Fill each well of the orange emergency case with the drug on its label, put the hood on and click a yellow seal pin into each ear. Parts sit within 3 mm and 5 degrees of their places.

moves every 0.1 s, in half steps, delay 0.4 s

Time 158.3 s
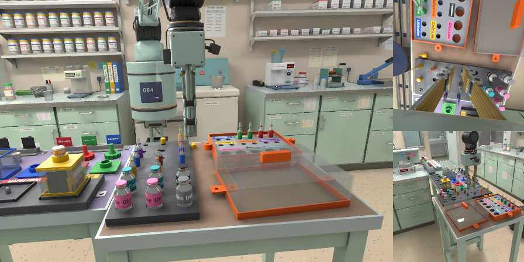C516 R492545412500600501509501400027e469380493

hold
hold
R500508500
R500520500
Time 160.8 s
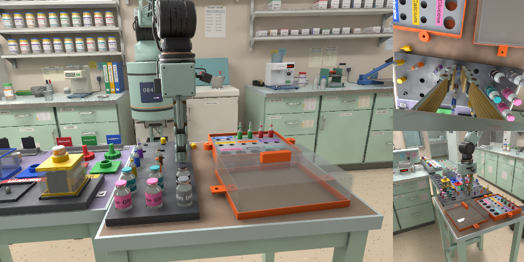C516 R488563407500600500508500400014e467392486

R523444531
R539472550
R555490566
R566500580
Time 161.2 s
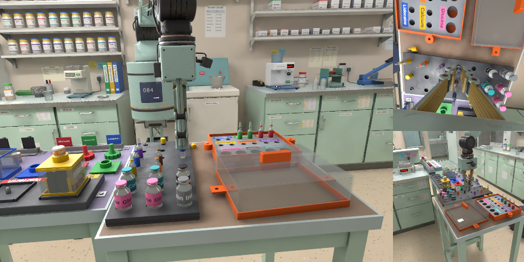C516 R488551408500600499508499400014e467385489

R570500585
R568500587
R570500587
R570500587
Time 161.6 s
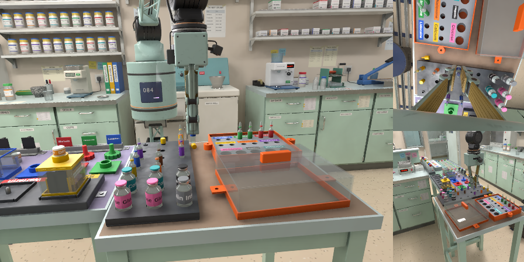C516 R497546419500600499508499400014e471376496

R568500587
R561500577
R552504563
R536524545
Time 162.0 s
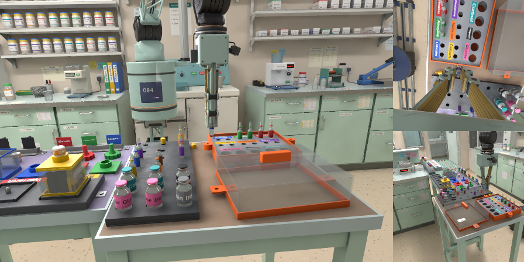C516 R512546436499600499508499400014e482369504

R522544529
R511548513
R504536505
R500516500
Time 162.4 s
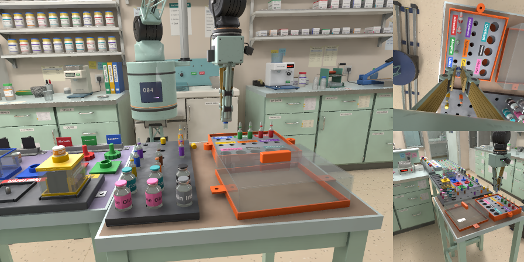C516 R524546451499600499509499400014e492365512

hold
R500500500
hold
hold
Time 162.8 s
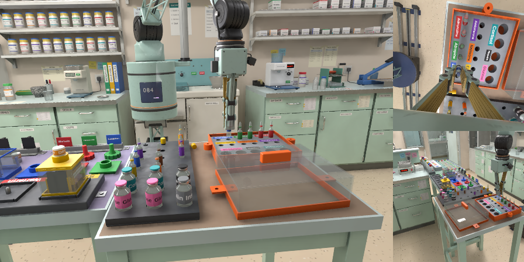C516 R526554454499600500508500400014e496370510

R500508500
R500516500
R500528500
R500530500
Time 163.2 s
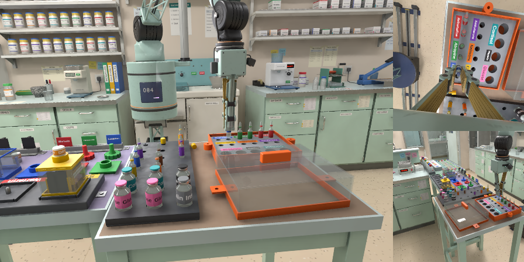C516 R526555454500600500508500400014e496371510

R500528500
R500522500
R500512500
hold
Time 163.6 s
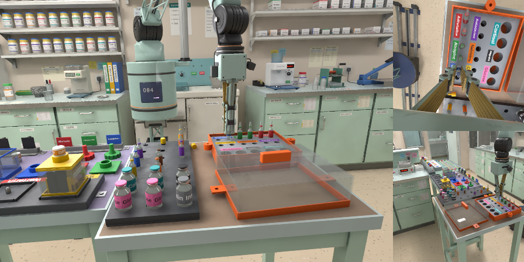C516 R526559454500600500508500400014e496373508

hold
R500502500500500500512
hold
hold
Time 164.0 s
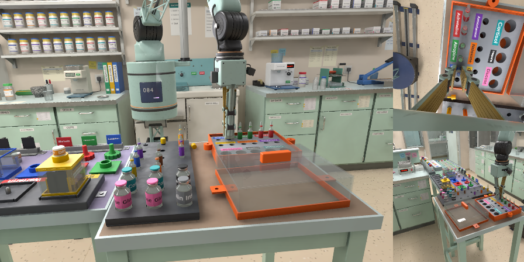C516 R526562454500600500508500400014e497376507

hold
R500492500
R500482500
R500460500
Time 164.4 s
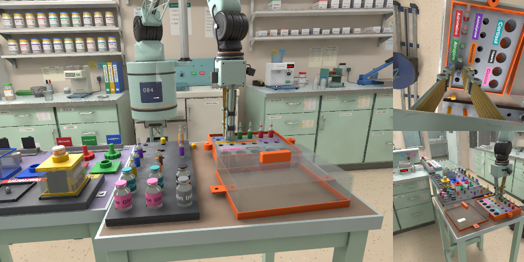C516 R526563454500600500508500400027e497376507

R500436500
R494424494
R480428483
R458450467
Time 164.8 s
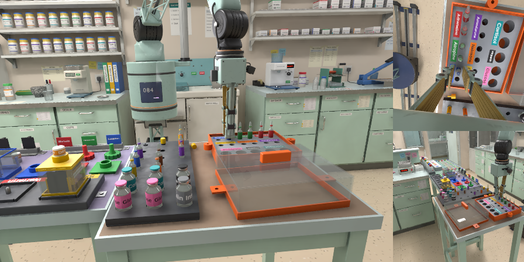C516 R526560454500600500508500400027e497375507

R431474451
R414492437
R409500433
R411502434
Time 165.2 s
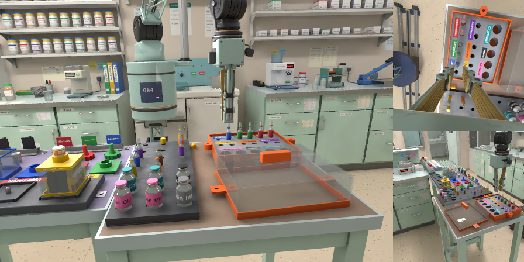C516 R523546452500600499509499400027e493365512

R409504435
R411506434
R411504432
R409502433
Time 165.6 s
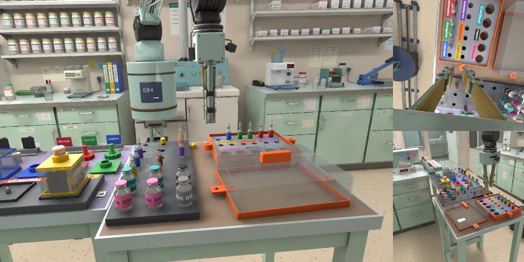C516 R504544438500600501509501400027e478366505

R409502435
R409504435
R411504434
R414504437
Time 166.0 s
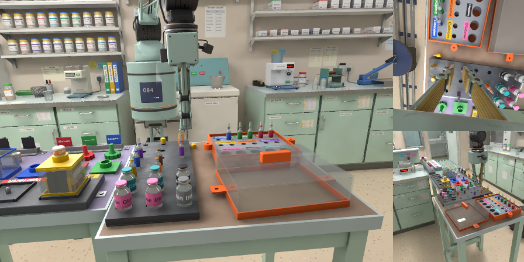C516 R488544427500600501509501400027e468369500

R421504444
R437502455
R458500467
R477500482
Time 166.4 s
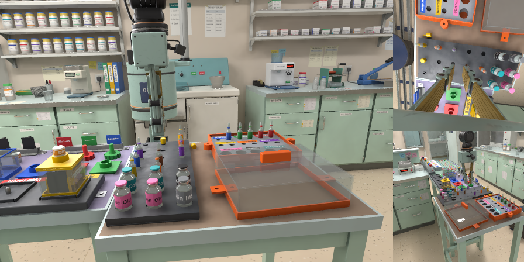C516 R469545413500600501509501400027e456374493

hold
hold
hold
hold
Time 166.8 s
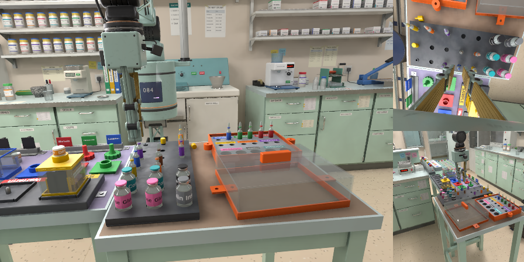C516 R457545405501600501508501400027e447379489

R500510500
R500522500
R500540500
R500552500
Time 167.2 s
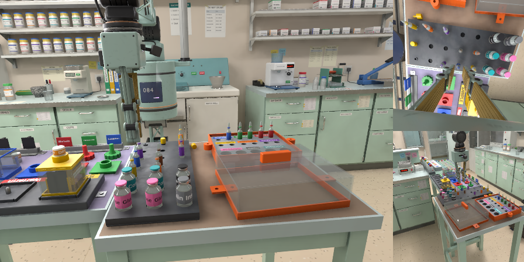C516 R457545405500600500508500400027e447379489

R500560500
R498560501
R499546498
R499528498
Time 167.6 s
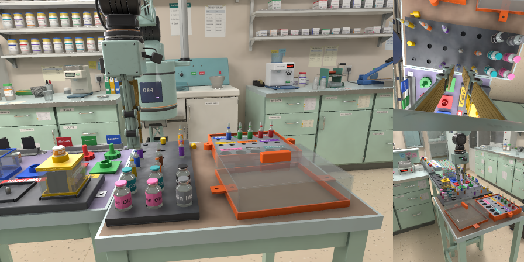C516 R457551405500600500508500400027e447382487

R500512500
hold
R500500500
R500500500498500501484
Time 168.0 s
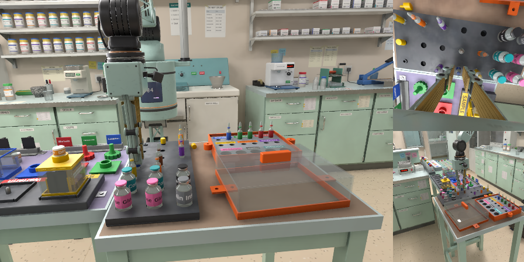C516 R457562404500600501508501400027e448390483

hold
hold
hold
hold
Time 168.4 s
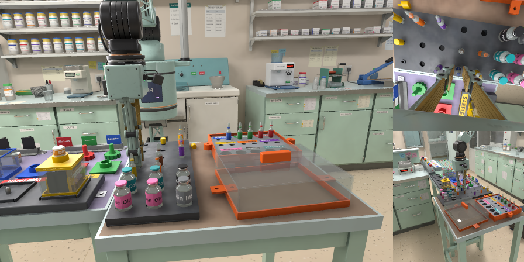C516 R457563405500600500508500400027e448390483

hold
R500498500
R500488500
R500472500
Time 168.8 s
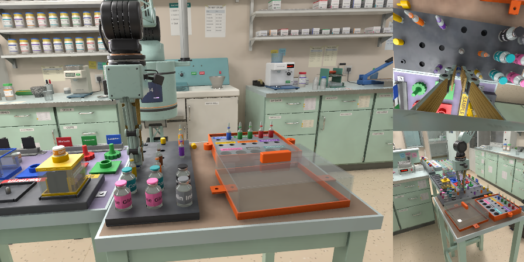C516 R457563405499600499508499400014e448390483

R500444500
R505422503502500499500
R520408517
R540412533
R563436551
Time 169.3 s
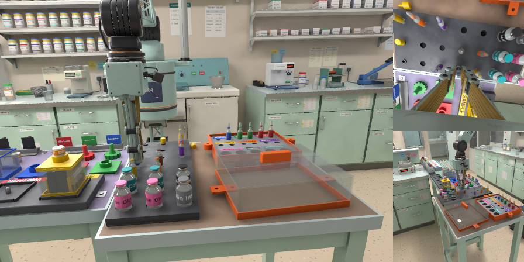C516 R457560405499600499508499400014e448388484

R578462565
R588486570
R589496574
R589500572
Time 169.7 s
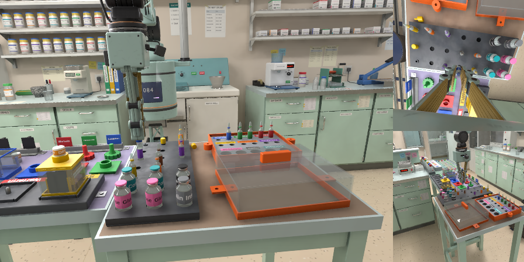C516 R461543408500600499508499400014e449375491

R589502574
R589500574
R589500574
R587500573
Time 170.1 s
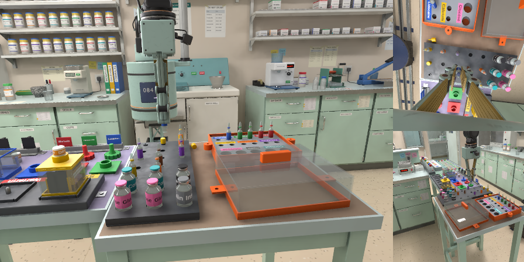C516 R478538421499600499508499400014e460366500

R587506573
R584520570
R577538561
R554560543
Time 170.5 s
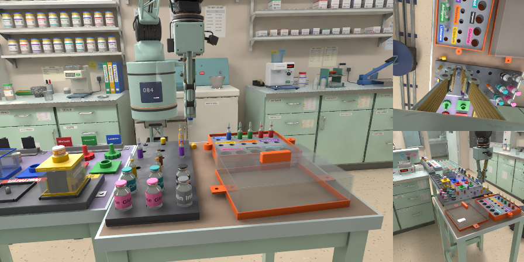C516 R496538436499600499508499400014e473361507

R529572524
R509564510
R503544501
R500520500
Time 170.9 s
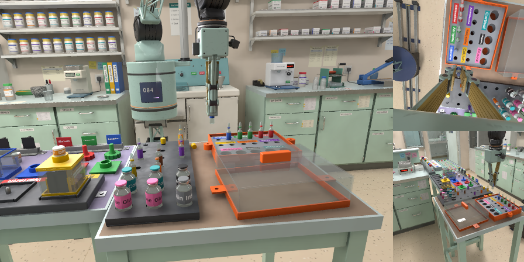C516 R513542450499600499508499400014e485361512

hold
hold
hold
R499508498
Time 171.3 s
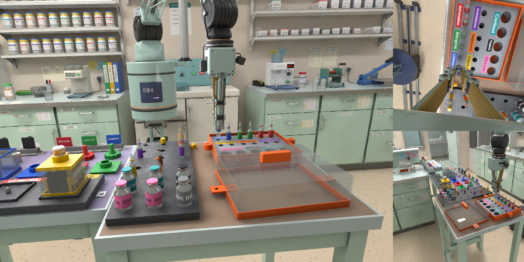C516 R517554453499600500508500400014e490369508

R499516498
R497526499
R498530501
R500528500
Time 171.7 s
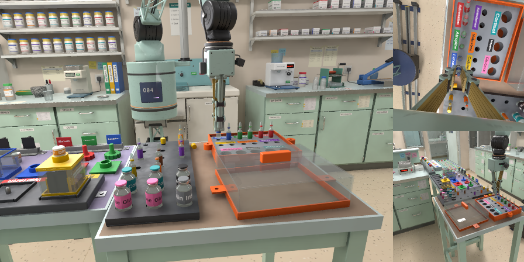C516 R517555453500600500508500400014e490369508

R500522500
R500512500
hold
hold
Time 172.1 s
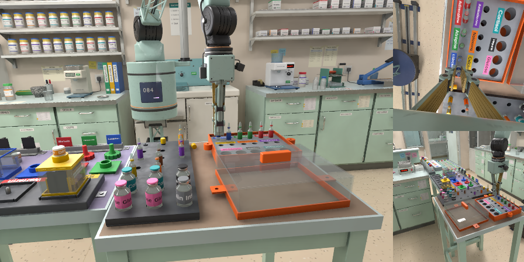C516 R517559453500600500508500400014e491373506

R500502500500500500512
hold
hold
hold
hold
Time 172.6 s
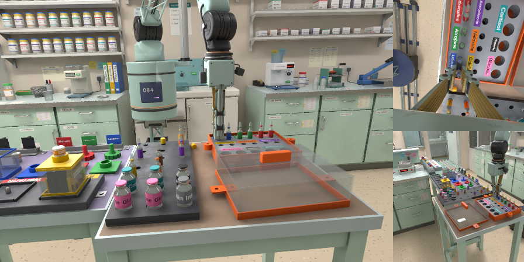C516 R517562453500600500508500400014e491375505

hold
R500498500
R500486500
R500470500
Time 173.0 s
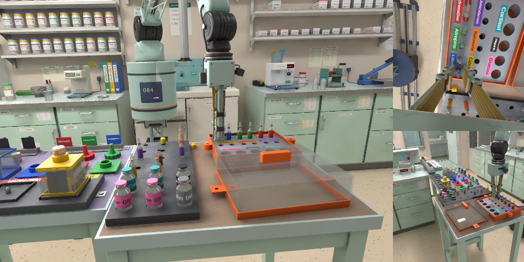C516 R517562453500600500508500400027e492375505

R500444500
R497426499
R484424484
R467440464
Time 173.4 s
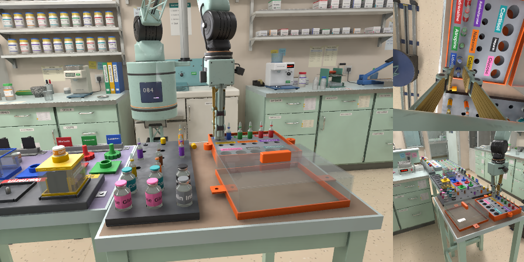C516 R517561453500600500508500400027e491374505

R443470441
R427490425
R418504417
R418506417
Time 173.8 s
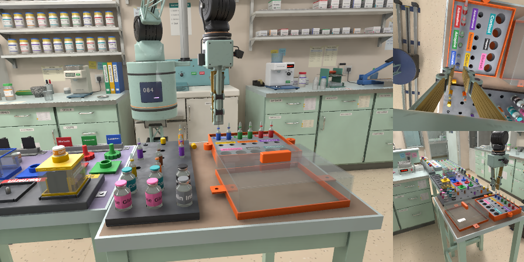C516 R514546450500600499509499400027e486363510

R425506424
R433506429
R450506449
R469504468
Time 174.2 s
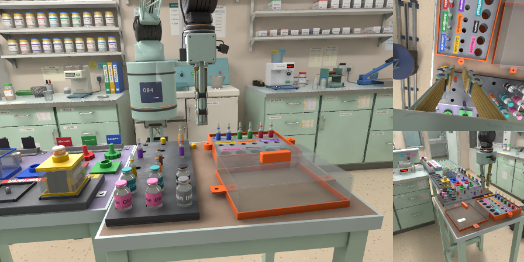C516 R498544434500600501509501400027e474367503

R487502485
hold
hold
hold
